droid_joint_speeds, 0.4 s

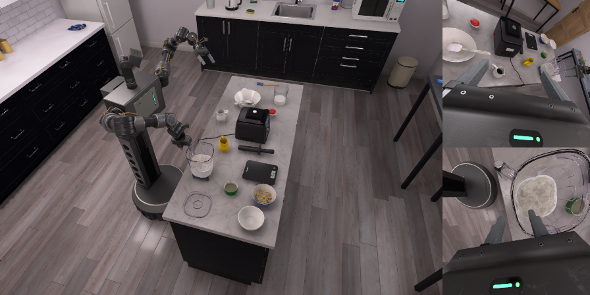R joints 126 24 -123 111 -48 23 -104, 504 -133 246, 4 22 -97, 97 22 9, 50. L joints 80 117 -32 126 -65 34 -50, 324 513 459, 76 -30 -57, -11 -93 34, 110. Torso joints 771. Base. Camera 1273 -1045 1490, -34 59 -73, 89 46 -4

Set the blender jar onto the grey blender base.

[-0.29, -0.09, -0.03, -0.01, 0.08, -0.30, 0.01, 0.54, 0.01, 0.01, -0.01, 0.00, 0.00, 0.01, 0.00, 0.00, 0.000, 0.000, 0.000, 0.000]
